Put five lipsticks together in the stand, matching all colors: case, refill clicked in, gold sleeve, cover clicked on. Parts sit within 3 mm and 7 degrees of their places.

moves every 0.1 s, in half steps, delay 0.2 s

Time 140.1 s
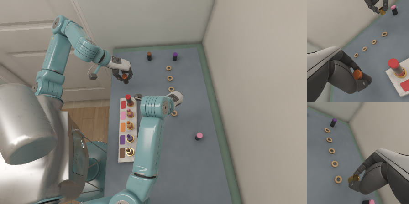C564 R520663320500600500572500569006t515532624i516560625m507544565e485634234 L466664358500600500403500477010t515472624i516438626m506456565e400635409

R522516483 L513488396498490500500
R509514495 L513492396498490500500e575442417
L511498396498490500500
L509506400498490500500
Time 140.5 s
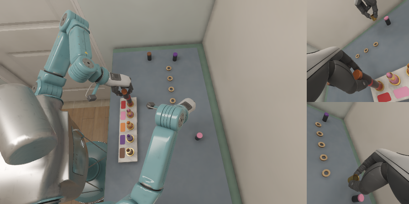C564 R529663313500600500572500569006t516532624i515560625m507544563e486635231 L469661335500600500405500469010t515472624i516438626m506455563e419621396

R500500500 L508514413500492500500
L506524441500494500500
L503530470
L503522490
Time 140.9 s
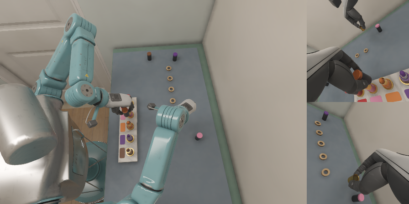C564 R530664312500600500572500569006t516532624i515560625m507544563e486636230 L471662315499600500408500462010t515472624i516438626m506455563e433612377

hold
hold
hold
L498504502
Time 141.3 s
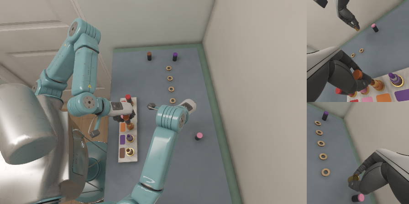C564 R530664312500600500572500569006t516532624i515560625m507544563e486636230 L471666310500600500408500461010t515472624i516438626m506455563e436613373

L498510500
L500516500t503484496i501514495
L500518500
L500518500
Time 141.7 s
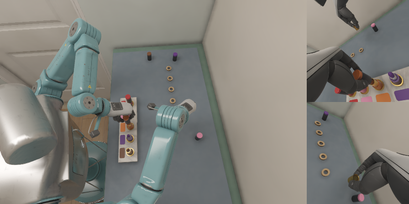C564 R530664312500600500572499569006t516532624i515560625m507544563e486636230 L471667311500600500408500461010t515472624i516438626m506455563e436613373

L500516500
L500512500
L500510500
L500508500
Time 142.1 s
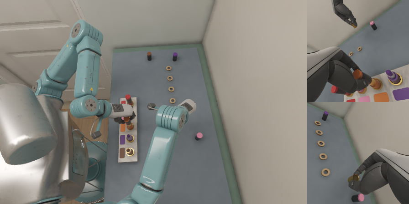C564 R530664312500600500572499569006t516532624i515560625m507544563e486636230 L471671311499600500408499461010t517471624i515438625m506455562e438615373

L500508500
L500506500
Le498496498
Rt500514496i503485495m500501500 Lt500485495
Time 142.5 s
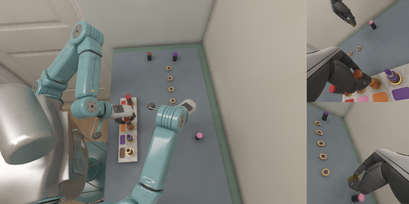C564 R530664312500600500572499569006t516532624i515560625m507544563e486636230 L471673311500600500408500461010t517471624i515438625m506455562e438616373

hold
L500502500
L500508500
L500514500
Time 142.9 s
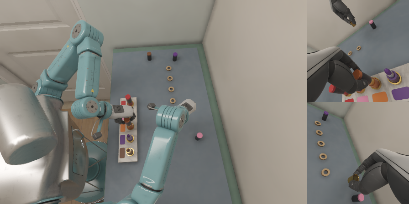C564 R530664312500600500572499569006t515532624i516560625m507545563e486636230 L471673311500600500408500461010t516471624i515438625m506455562e438615373

L500518500
L500518500t501489497i502511496
L500514500t500496499i500504499
L500508500t500501500i500499500
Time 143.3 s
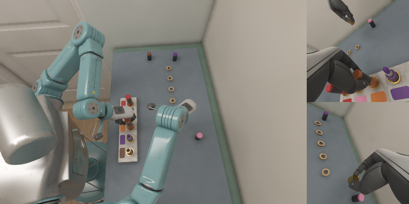C564 R530664312500600500572500569006t515532624i517560625m507545563e486636230 L471677311500600500408500461010t516472624i515438625m506455562e439617373

Rt502515495 L500502500t500501500i500499500
L500498500500500498500t500502500i500498500
L499498494505500487500t500502500i500498500
L498500486510500479500t500506500i500493500m500500502
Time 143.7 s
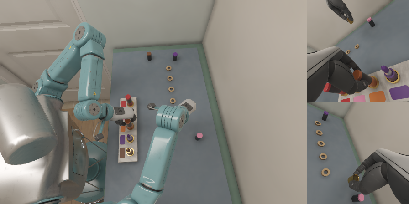C564 R530664312500600500572500569006t515532624i517560625m507545563e486636230 L471677311500600500408500461013t516474624i515435626m506455562e440617373

L498506484510500479500t500509500i500490500
L501512488508498483500t500506500m500502507
L499518494505500489500m500502508
L500520498m500501508
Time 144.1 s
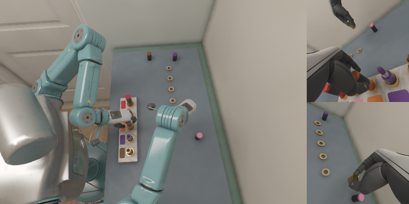C564 R530664312500600500572500569006t515532624i517561626m507545563e486636230 L471679308514599506409515461025t516481624i515426626m506455565e442615365

L500522500m500500505
L498528500m500500503e507506493
L500530500m500499504
R502502500t503514496 L498532502
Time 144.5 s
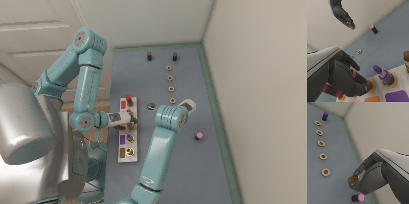C564 R529664312501600500572499569006t515532624i517561626m507545563e486635230 L472680308517598507410519461025t515481624i515425626m507457569e443615364

L498532502m500499506
Lm499500507
Lm499500508
Lm499500509
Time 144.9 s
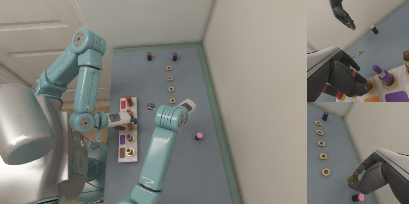C564 R529664312501600500572499569006t517532624i517560625m507545563e486636230 L472681308518598508410520461026t515481624i515425626m506455568e443614363

Lm500500510
L500528502m500500511
L500516502
L500502502m500500512
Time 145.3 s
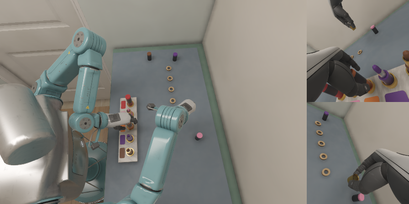C564 R529664312501600500572499569006t517532624i517560625m507545563e486636230 L471680308518598508410520461026t515481624i515425626m506455569e443614363

L500490502m499499512
L500480502m499499512
L500474502
L500466502m500499501
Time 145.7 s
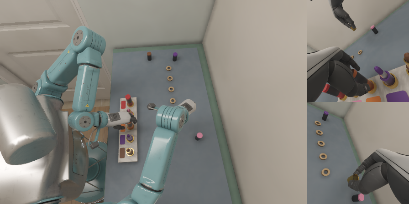C564 R529664312500600500572499569006t517532624i517560625m507545563e486636230 L471678308516598507410518461026t515481624i515424626m506456578e442614364

L500458500m500499495
L503452506m501501491
L515456527
L528466551498500502500
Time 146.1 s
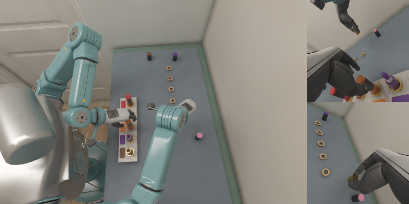C564 R529664312500600500572499569006t517532624i517560625m507545563e486635230 L471669308516598507409517461026t516481624i515424626m506455578e438611367

L540478574e466518572
L548488589498500504500e462528577
L551494595498498504500e464536572
R498500500 L551500597498498504500e463538566
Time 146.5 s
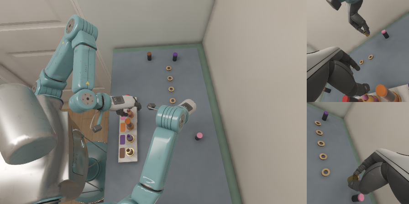C564 R529664312500600500572499569006t517532624i517560625m507545563e486635230 L478664320515599506409516461026t516481624i515424626m506457575e433612377

R485488496498504500500 L553502595498500504500
R467478490500508500500 L551504595
R438480483500516500500 L551506595498500502500
R417486475500522500500 L551508595498500504500
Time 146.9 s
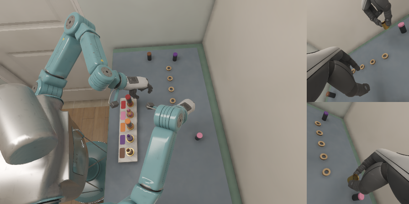C564 R527662312500600500574500568006t517532624i517560625m507545563e486635230 L489663340511599504409512461026t516481624i515424626m506457575e425620391

R404494470500526502500 L551510595
R400498469500526502500 L551510595500500502500e484522520
R398504469498526502500 L551512595498500502500
R398508469498528502500 L549512593498500504500
